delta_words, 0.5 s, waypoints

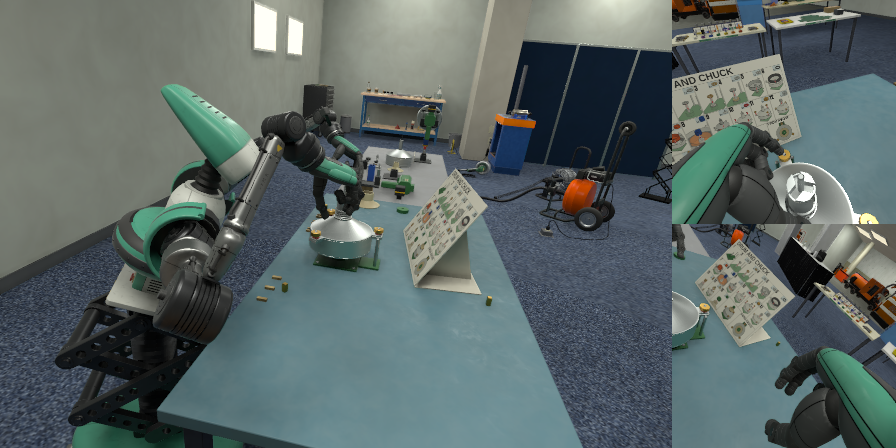R 25 282 786, 10 98 15, 90 -16 41, 36, tips 15 21 125, 23 72 126, 6 72 125, -10 40 66, -21 39 60. L 58 321 1207, -10 86 -50, -98 0 19, 55, tips 15 2 124, 15 -93 126, 6 -44 74, -10 -40 66, -22 -39 60. Base. Camera 598, 3 37 93, 100 -8 0

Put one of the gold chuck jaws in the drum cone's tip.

R up 1 away 1t500500500i500500500m500500500r500500500l500500500 L left 16 down 28 away 113 tipaway 6 ccw 7 tipleft 2 close 32t500477500i500521499m501500500r500500500l501500499 B500500500
